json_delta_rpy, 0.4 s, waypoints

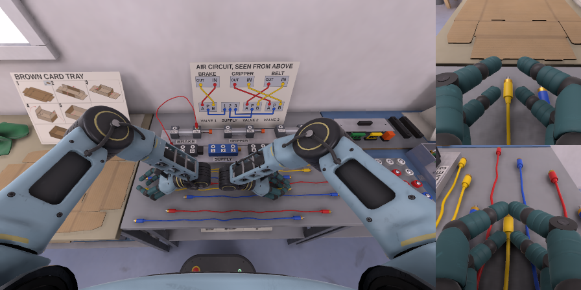R 385 -242 27, 2 -94 -34, -100 -2 0, 0, tips 19 -6 130, 19 7 130, -19 9 131, -19 -10 131. L 381 263 46, -2 94 -34, 100 2 0, 15, tips 19 16 130, 19 -15 130, -19 -16 130, -19 16 130. Base. Head 0 53. Camera 128 0 626, 60 0 -80, 0 -100 0

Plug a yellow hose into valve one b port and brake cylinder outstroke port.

{"right": {"position": {"x": 0.1, "y": 0.1, "z": 0.0}, "rotation": {"roll": 0.1, "pitch": 0.0, "yaw": 0.7}, "thumb": {"thumb_x": 0.0, "thumb_y": 1.9, "thumb_z": -0.4}, "index": {"index_x": 0.0, "index_y": -4.0, "index_z": -1.9}, "middle": {"middle_x": 0.0, "middle_y": -6.4, "middle_z": -2.5}, "ring": {"ring_x": 0.0, "ring_y": 7.6, "ring_z": -3.1}}, "left": {"position": {"x": 0.0, "y": 0.0, "z": -20.0}, "rotation": {"roll": -0.3, "pitch": -0.1, "yaw": -0.6}, "grip": 0.07, "thumb": {"thumb_x": 0.0, "thumb_y": -2.5, "thumb_z": -0.2}, "index": {"index_x": 0.0, "index_y": 4.2, "index_z": -1.0}, "middle": {"middle_x": 0.0, "middle_y": 3.1, "middle_z": -1.0}, "ring": {"ring_x": 0.0, "ring_y": -3.3, "ring_z": -1.0}}, "base": {"forward": 0.3, "left": 0.6, "turn_left": 0.0}, "head": {"pan": 0.1, "tilt": -0.1}}
